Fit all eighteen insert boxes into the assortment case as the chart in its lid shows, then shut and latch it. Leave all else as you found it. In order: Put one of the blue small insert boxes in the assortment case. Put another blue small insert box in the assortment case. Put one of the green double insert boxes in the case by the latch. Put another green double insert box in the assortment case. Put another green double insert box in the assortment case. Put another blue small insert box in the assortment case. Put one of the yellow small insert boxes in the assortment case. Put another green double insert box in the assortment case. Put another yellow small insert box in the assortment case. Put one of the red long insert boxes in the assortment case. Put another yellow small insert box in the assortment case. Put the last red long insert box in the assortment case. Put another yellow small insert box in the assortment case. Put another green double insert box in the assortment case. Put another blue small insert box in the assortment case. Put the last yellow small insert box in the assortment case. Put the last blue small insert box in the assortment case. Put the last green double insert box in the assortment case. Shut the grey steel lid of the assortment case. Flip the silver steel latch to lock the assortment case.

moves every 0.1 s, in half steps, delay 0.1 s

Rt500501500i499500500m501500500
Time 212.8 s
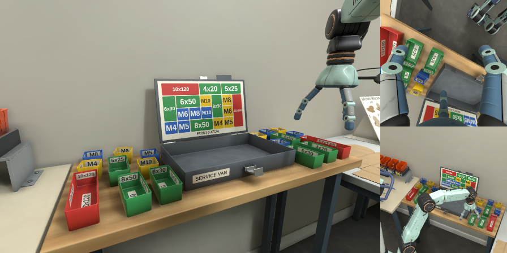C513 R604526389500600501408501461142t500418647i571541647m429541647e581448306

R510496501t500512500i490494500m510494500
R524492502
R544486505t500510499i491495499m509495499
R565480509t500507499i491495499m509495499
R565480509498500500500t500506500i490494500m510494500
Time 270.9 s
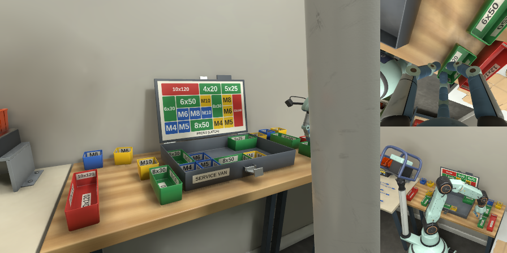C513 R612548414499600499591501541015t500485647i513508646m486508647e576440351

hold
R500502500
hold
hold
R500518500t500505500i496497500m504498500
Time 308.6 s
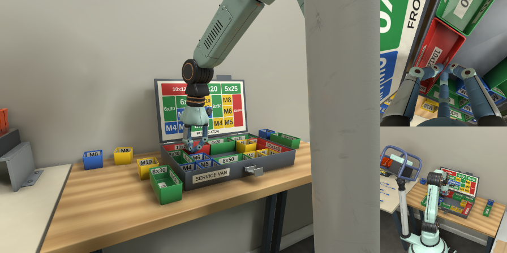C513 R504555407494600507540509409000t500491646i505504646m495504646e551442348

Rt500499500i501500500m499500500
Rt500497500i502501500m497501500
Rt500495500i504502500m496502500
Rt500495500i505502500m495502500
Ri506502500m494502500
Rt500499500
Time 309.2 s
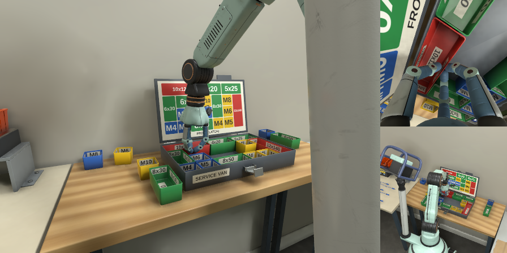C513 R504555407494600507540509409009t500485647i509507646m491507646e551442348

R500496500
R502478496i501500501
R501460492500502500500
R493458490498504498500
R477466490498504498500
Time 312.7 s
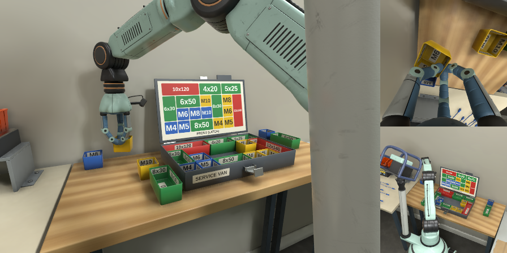C513 R446543398500600500513500401000t500491646i505504646m495504646e519461355

R568478491500524502500
R595488487502532502500
R611494484502538504500
R615498482502538504500
R617500484502538502500
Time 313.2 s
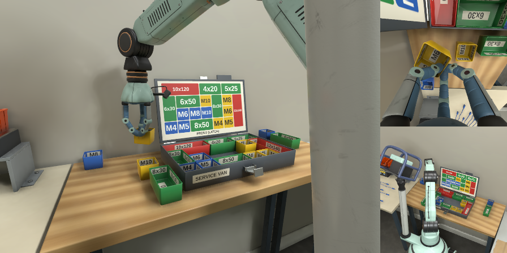C513 R466537395497600502488501401000t500491646i505504646m495504646e536447349

R617500486500538502500
R618498492500538502500
R618498498502540502500
R617500506504540502500
R617500514504538500500
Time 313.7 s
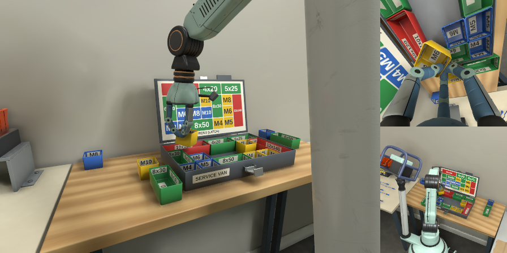C513 R499537392494600505452502412000t500491646i505504646m495504646e559436336

R616498522502538500500
R614500528502540500500
R611500536504538500500
R609500540504538500500
R605502541504538498500
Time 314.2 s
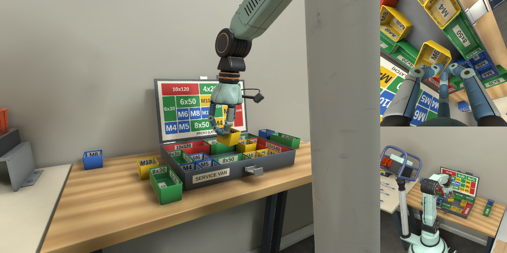C513 R531537398494599510424502436000t500491646i505504646m495504646e568433324

R597506539504534498500
R570512529504526498500
R541516519502516498500
R517512509502508498500
R504504504
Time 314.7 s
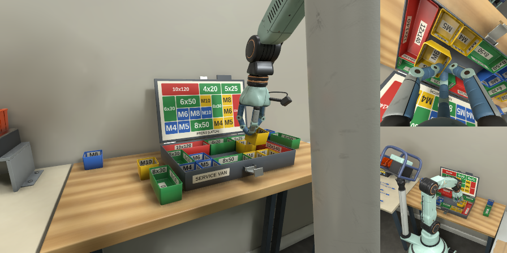C513 R553540407497599514409503459000t500491646i505504646m495504646e566433325

hold
hold
R498508502500500496500
R498514502498500494500
R498518500
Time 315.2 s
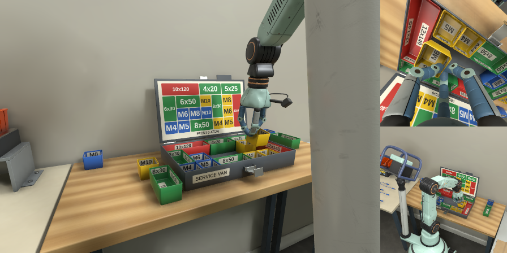C513 R553541407499599515408505460000t500491646i505504646m495504646e566433326

R500520500
R502514498500500498500
hold
R500500498
R500500498498500500500
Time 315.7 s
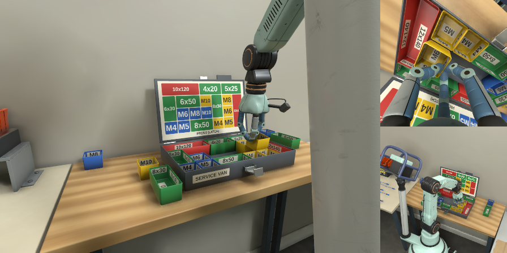C513 R553545407502599514409507460000t500491646i505504646m495504646e565434329

R498506504488500495500
R497516510479500491500
R499536512483500493500
R503550508490500495500
R502540504
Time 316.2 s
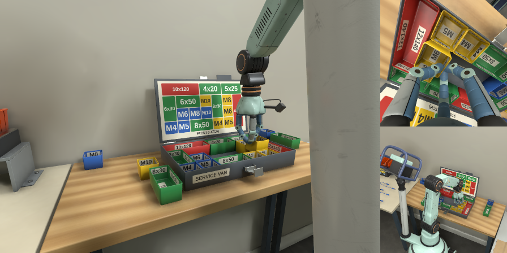C513 R553549408506600503409507459000t500491646i505504646m495504646e563436338

R500524502
hold
R500502498
hold
hold
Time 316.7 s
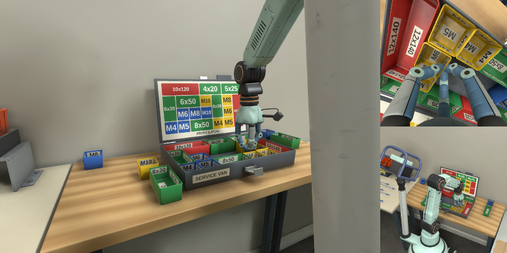C513 R553555409507600501409507459000t500491646i505504646m495504646e562438343

Rt500516490i481488485m518489486
Rt500506497i493496496m507496496
Rt500499500i501500500m499500500
Rt500497500i503501500m498501500
Rt500495500i504502500m496502500
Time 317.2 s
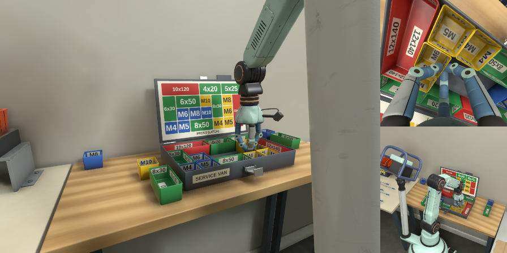C513 R553555409507600501409507459003t500489647i507505647m493505646e562437343

Rt500494500i506503500m495502500
Rt500496500m495502500
Rt500499500i504501500
R500498500t500501500
R496480498
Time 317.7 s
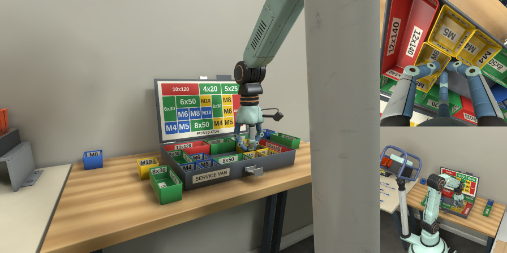C513 R553555409507600501409507459015t500483647i513508646m488508646e562437343

R492460497m499500501
R487458493
R479464487500500502500
R456476471
R432486453498500502500
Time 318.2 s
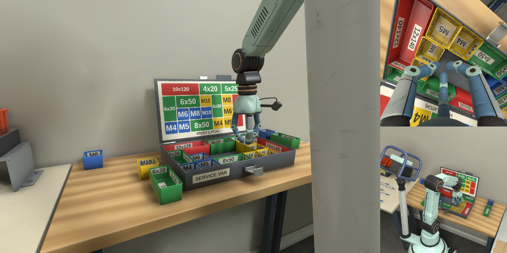C513 R549546406506600501409506459015t500484647i513508646m486508647e563436337

R416494442
R405498437
R403500433498500504500
R401500431
R403502433498500504500
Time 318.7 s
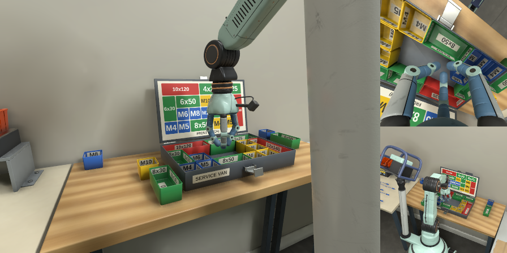C513 R524545389505600501409505459015t500484647i513508646m486508647e564434331

R403502435
R403502433498500504500
R401500433498500506500
R401500433
R403504435498500504500
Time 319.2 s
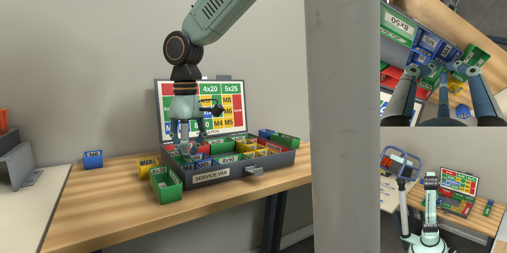C513 R498545371503600501409503459015t500484647i513508646m486508647e560435333

R418512444
R435520454498500504500
R458526473
R479530485
R492520495
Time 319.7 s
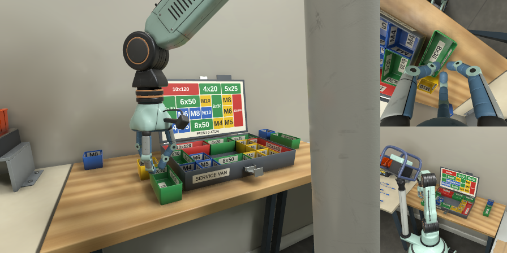C513 R480549359501600500409501459015t500484647i513508646m486508647e549438336

hold
hold
hold
R500518500t500505500i496498500m505497500
R500534498500498502500
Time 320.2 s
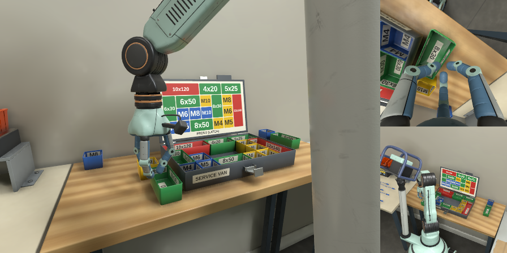C513 R479551358500600500409500459015t500484647i513508646m487508647e547439337

R500528500t500505500i496498500m506497499
R500514500t500505500i496497500m506497499
Rt500500499i496497500m501499500
R500504500t500500499i495497500
Rt500503499i498498499m501498499
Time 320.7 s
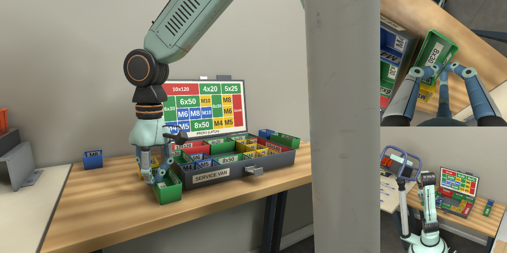C513 R479557358499600500409499458004t500488647i508505647m493505647e544440338

R500496500t500511495i490494493m512493493
R500474500t500519491i482488486m521487485
R500450500t500523486i476485479m526484478
R502432502m525484479
R506426506i476485480
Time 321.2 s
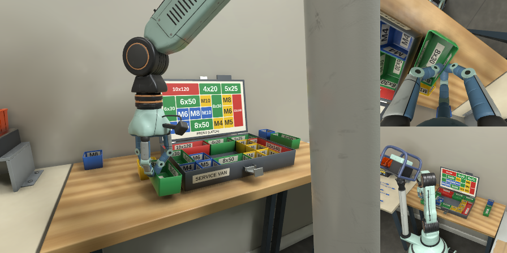C513 R480549358499600500409499458000t500491646i506504646m495504646e547439337

R517440515502502500500
R534462530
R560480550502500498500
R581492566504500498500
R590498576
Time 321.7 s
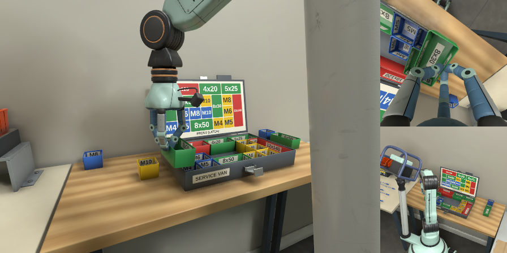C513 R490537367500600501409500459000t500491646i505504646m495504646e558435333

R594500578504500498500
R596500579506500498500
R596500579
R596500579506500498500
R594502580
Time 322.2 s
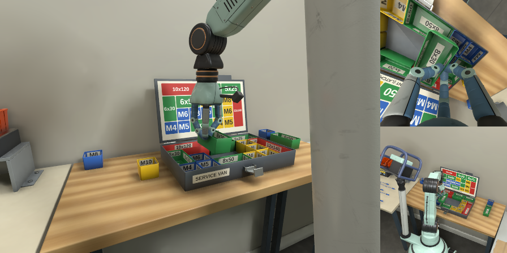C513 R516537388500600504409502459000t500491646i505504646m495504646e566434329

R592504578506502498500
R585508572
R562514552504500498500
R536518532
R515512515
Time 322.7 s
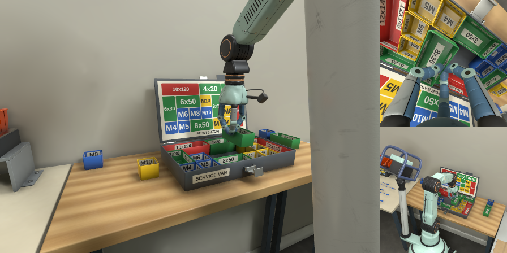C513 R537539406501600507409504459000t500491646i505504646m495504646e565434331

R504506504
hold
hold
R500506500504502498500
R500514500506502496500
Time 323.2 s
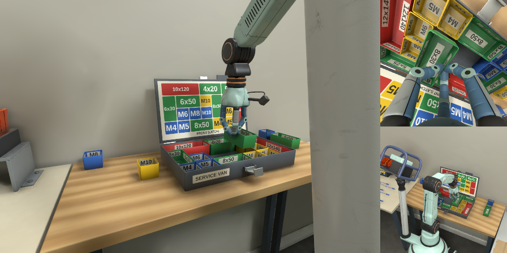C513 R538541407501600508409505460000t500491646i505504646m495504646e564434332

R500518500
R500518500
R500512498502500500500
R500504496
R502500496
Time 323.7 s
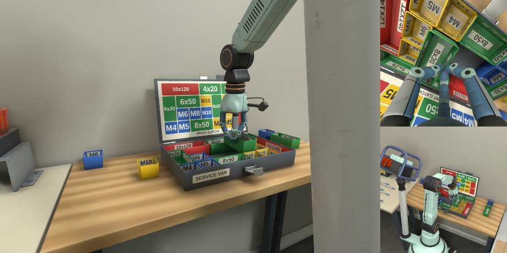C513 R538545407503599511409508460000t500491646i505504646m495504646e564435333

R502502496498500500500
R500508500494500496500
R498516504490500495500
R501534508492500497500
R505548508496502498500
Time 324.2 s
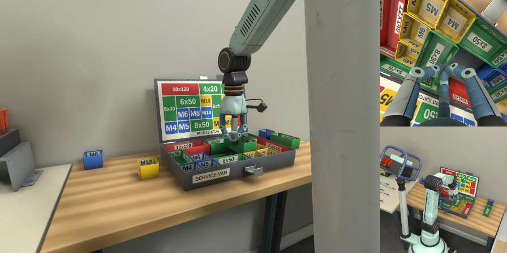C513 R538548407506600506409508460000t500491646i505504646m495504646e562436336

R504542502
R500524500498500500500
hold
R500502502
hold
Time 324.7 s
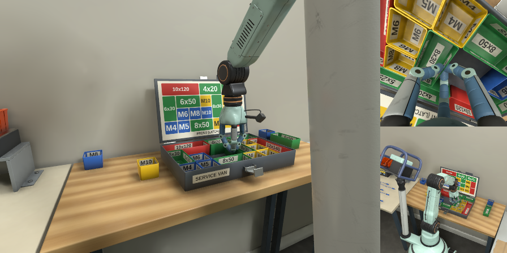C513 R539555408506600504408507460000t500491646i505504646m495504646e560438343

R500500500
Rt500516491i482488486m519488486
Rt500506497i493496496m507496496
Rt500499500i501500500m499500500
Rt500497500i502501500m497501500
Rt500495500i504502500m496502500
Rt500494500i505502500m494502500
Rt500496500i506502500m494502500
Rt500499500i504501500
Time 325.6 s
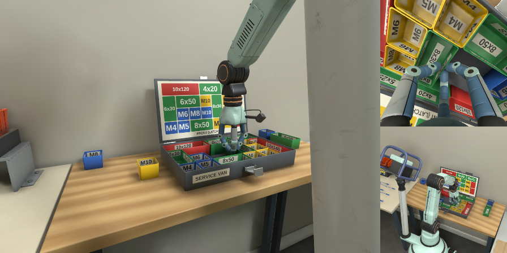C513 R539555408506600504408507460011t500484647i511507646m489507646e560438343

R500496500
R494480498
R492462497
R500458500
R513464511
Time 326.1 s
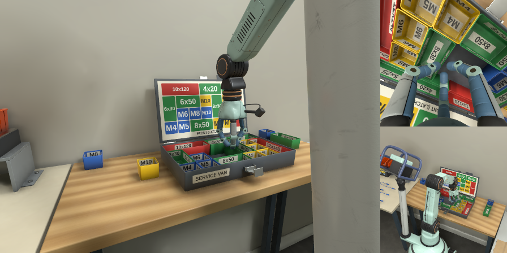C513 R538550407506600504408507460016t500484647i513508646m486508646e561437340

R536476532
R560486548498500502500
R576494559
R585500566500498502500
R587500570500498502500
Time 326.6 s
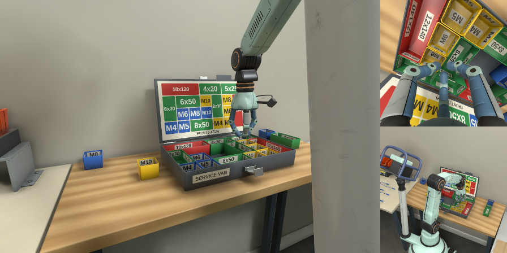C513 R552545419504600503408505460016t500484647i513508646m486508646e562437342

R587500572498500502500
R586502576
R580502583500500500500
R570502589500500500500
R563502594500500500500
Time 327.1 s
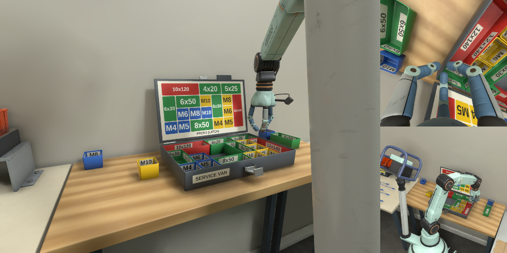C513 R575545440502600502409503459016t500484647i513508646m486508646e567444359

R547502599500500502500
R533504602500500502500
R522512589
R515518569500500500500
R507524544
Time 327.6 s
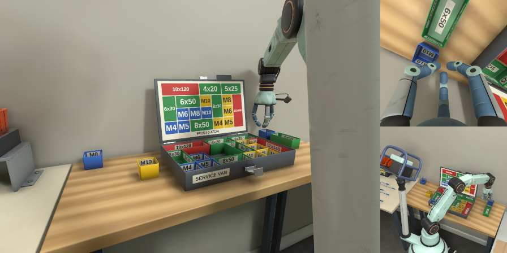C513 R586546465501600500409501459016t500484647i513508646m486508646e573461381

R504528522
R501516510
R500506502
hold
hold
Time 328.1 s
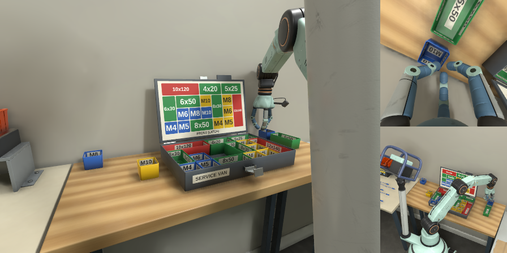C513 R587551470501600500409501459016t500484647i513508646m486508646e575468387

R500516500500500502500t500505500i496498500m504497500
R498532500
R500528502t500506500i496498500
R500516500t500506500i496497500m504498500
Rt500500499i496497500m499500500
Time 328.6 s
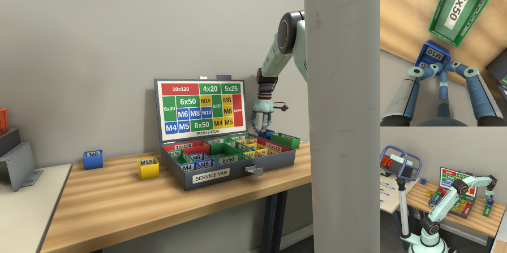C513 R587556470500600500409500459007t500490647i510506647m490506647e575469388

Rt500499499i496497500m499500500
Rt500510495i492494494m509494494
R500498500t500519490i484489487m519488487
R500476500t500524486i478486481m525485481
R500452500i479485482m522485483
